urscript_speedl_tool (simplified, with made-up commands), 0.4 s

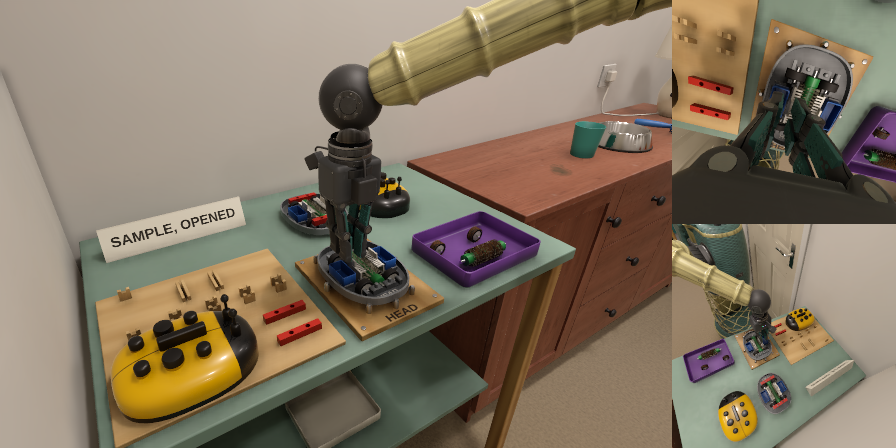R 17 353 558, -1 100 0, 86 1 52, 14. Camera 1244, 0 49 87, 100 1 0

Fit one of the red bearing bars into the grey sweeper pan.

speedl(in_tool([0.009, -0.189, -0.012, 0.01, 0.00, 0.00]), a=5)
rq_move(147)
